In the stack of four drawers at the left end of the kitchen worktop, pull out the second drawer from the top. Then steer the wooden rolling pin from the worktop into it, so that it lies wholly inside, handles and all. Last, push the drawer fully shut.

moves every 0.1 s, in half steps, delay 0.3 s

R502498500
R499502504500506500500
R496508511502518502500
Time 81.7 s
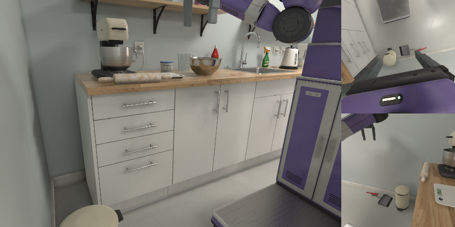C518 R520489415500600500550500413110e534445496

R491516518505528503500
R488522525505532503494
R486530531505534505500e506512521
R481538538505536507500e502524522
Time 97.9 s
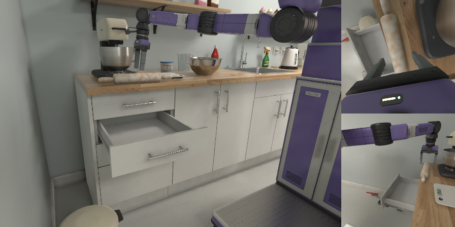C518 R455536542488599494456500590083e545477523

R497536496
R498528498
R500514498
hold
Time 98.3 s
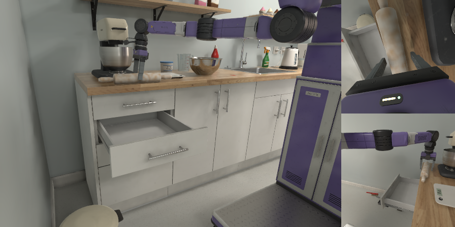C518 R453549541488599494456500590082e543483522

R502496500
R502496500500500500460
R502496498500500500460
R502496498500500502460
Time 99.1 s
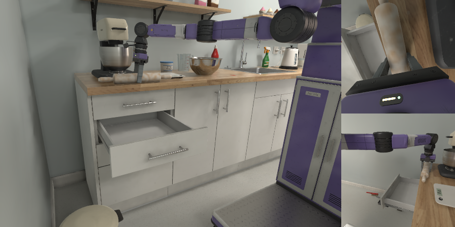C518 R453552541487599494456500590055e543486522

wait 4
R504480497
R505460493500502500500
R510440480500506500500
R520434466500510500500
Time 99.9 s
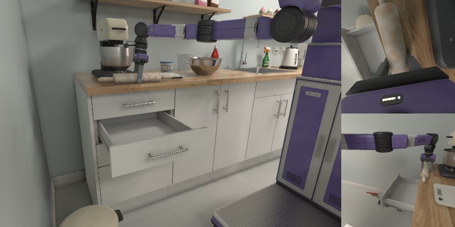C518 R453552541488599493456500590055e543486522

R532452443500516500500
R543476425500524500500
R549492413500530500500e547504536
R552496407498532500500e542508529
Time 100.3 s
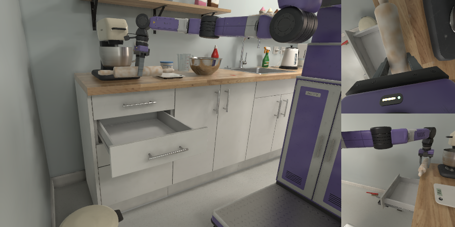C518 R456541535487599495461500592055e547481525

R553500405498532500500e535502522
R553502405498532498500e521494512
R549500412498530498500e514494508
R544502422500526500500
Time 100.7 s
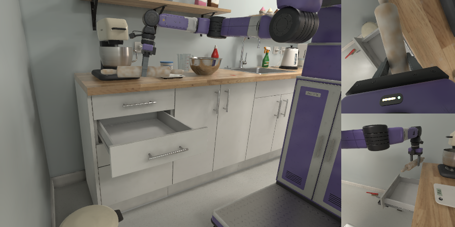C518 R466541516486599498484499599055e558480533

R534498441500518500500
R521498459500512498500
R510496480
hold
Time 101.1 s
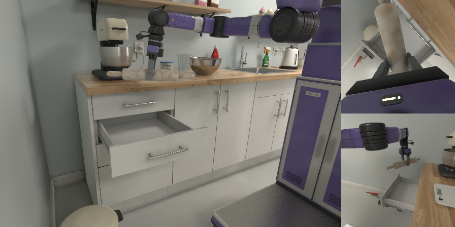C518 R476543498486599501506499600055e562479535

R502494500498500500500
hold
R502496500
R500512502
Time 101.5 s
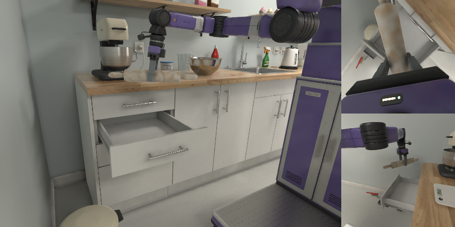C518 R477543495487599502509500600055e561479535

R497534505
R496560509
R494580513
R493594518
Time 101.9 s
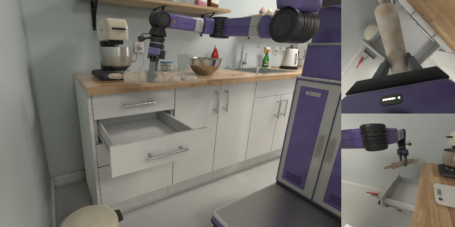C518 R477546495487599501509500600055e561480535

R491600518
R491602518
R491602518
R493602518
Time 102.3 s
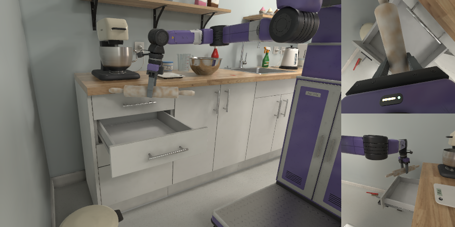C518 R475565499487599501509500600055e561490535

R493602518
R491602516
R493600516
R496596511e495562474
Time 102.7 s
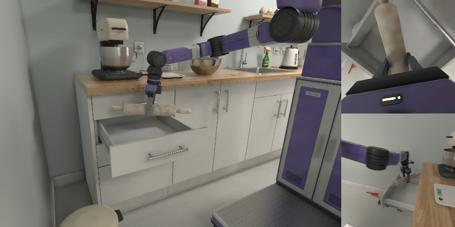C518 R473590503487599501509501600055e560503533

R497592507e495558472
R498576502
R500556502
R502536500
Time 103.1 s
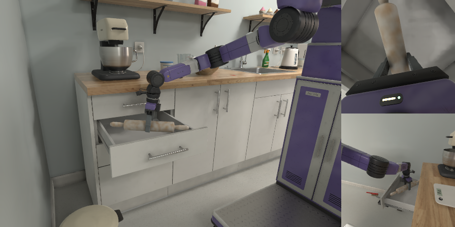C518 R472613506487599501509501600055e559516527

R502520498
R500504500
hold
hold
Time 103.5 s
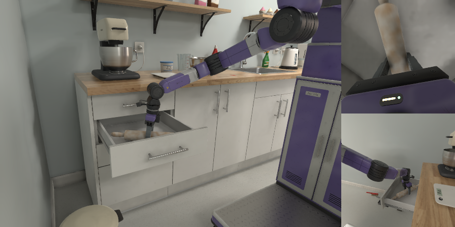C518 R472626506487599501509500600055e558524523

R502500498500500500523
hold
hold
hold
hold
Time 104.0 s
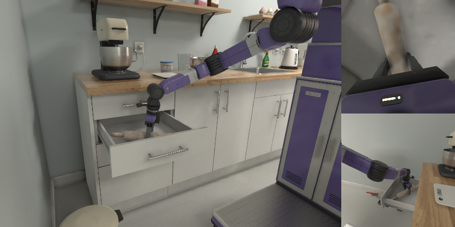C518 R472626506486599501509500600065e557524522

hold
R500478500
R500456500
R500430500
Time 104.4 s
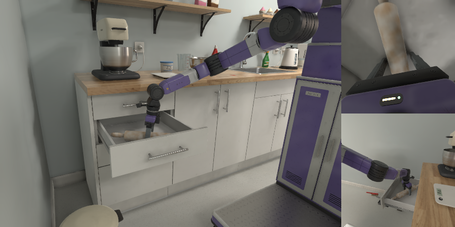C518 R472626506486599501509500600078e557525522

R502412500
R505400493502498500500
R510400486504496499489
R522416465508488499500
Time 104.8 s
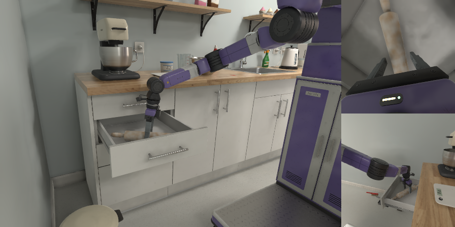C518 R471615506486599501509500600078e558520525

R534438445512480498482
R544462429518474497500
R550480417520472496487e475482488
R553490413520470496500e468490480
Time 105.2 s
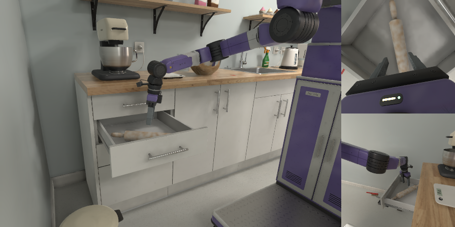C518 R475596501486599505503495600058e560508531

R551490413520470496488e458490471
R551490413522470496500
R551492413522470496487
R550500417522472498500
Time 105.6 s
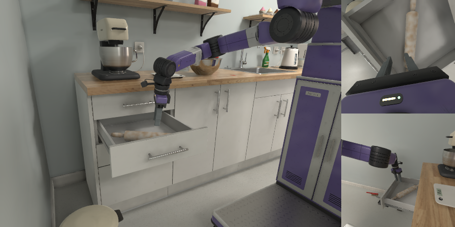C518 R485592483486598517481481596033e555503529

R545512426525476501491
R532532445527482505500
R520552464528490509494
R510562486525496512500
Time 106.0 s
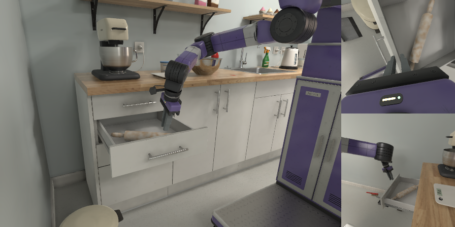C518 R496592464482594530461466585008e543501519

R501560504521498512500
R490546520514500508500
R482530532
R477518539502500502500
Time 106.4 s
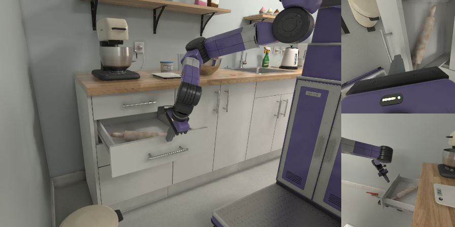C518 R499604458474585546458447574000e532509504

R476512545503500504500
R463506564507500505500
R453504584511500506500e512492522
R445502596516502509500
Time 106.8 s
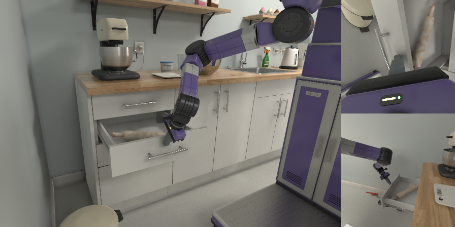C518 R495610465471581551460442571000e532512501

R445500598516500509500
R444498600516500509500
R445498598516500509500
R445496598516500509500
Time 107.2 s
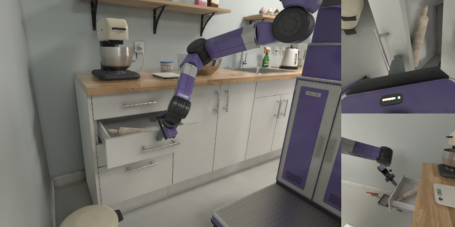C518 R485611482467574558463433565000e534510505

R445496596516500509500
R445496598516502511500
R447496595516500511500
R448496593516500509500
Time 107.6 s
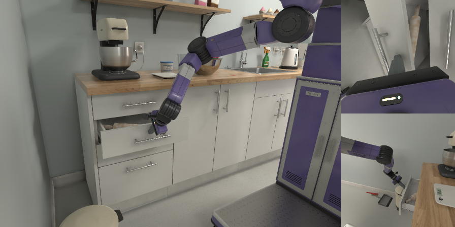C518 R473612504463565566468424556000e535508508

R450494589516500509500
R458494577
R467494561505500503500
R474496548
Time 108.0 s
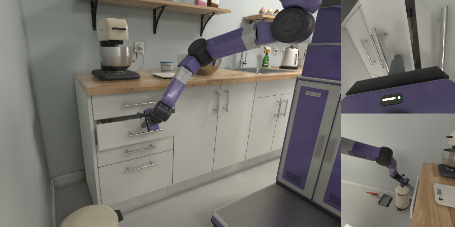C518 R461612524458554573473416547000e536510508

R478498537
R486498525
R492498512
hold
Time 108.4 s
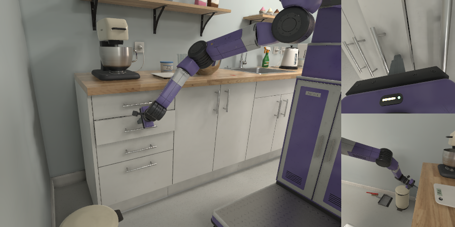C518 R454611538457550575475413543000e536513507

hold
hold
hold
hold
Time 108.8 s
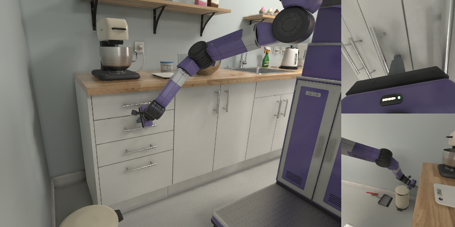C518 R453611540457550575475413544000e536513507

R504490491
R514480475500500500510
R528472452498500498509
R537464436493500497540
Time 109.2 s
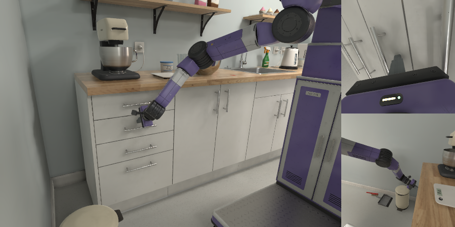C518 R453611540457550575475413543000e536513507

R545458424486502492540
R548456420479502488540
R546458422477500486540
R542464431479500488540
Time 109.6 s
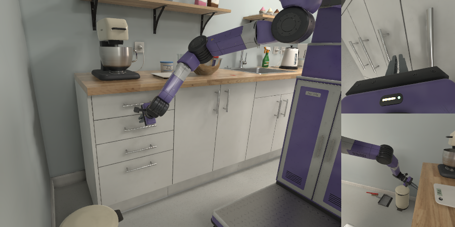C518 R459605529458553573474415547009e536507510

R533472447484500491530
R522482463490500492500
R511490482495500495500
R505496493
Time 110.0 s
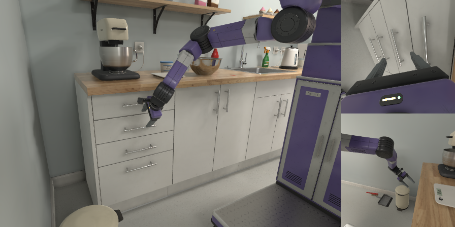C518 R468597513463568564467426559090e538496515

hold
hold
hold
hold
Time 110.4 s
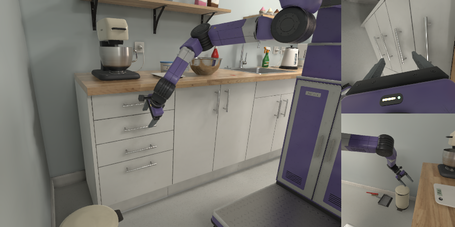C518 R470595509465571561465429561090e538493516

hold
hold
hold
hold
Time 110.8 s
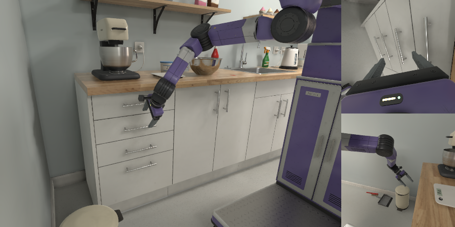C518 R470595509465571561465429561090e538493516

hold
hold
hold
hold
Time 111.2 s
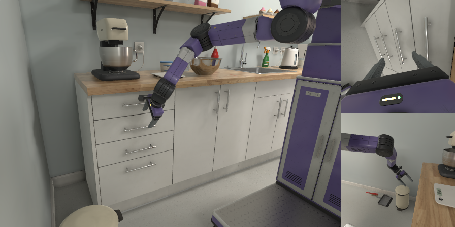C518 R470595509465571561465429561090e538493516

done
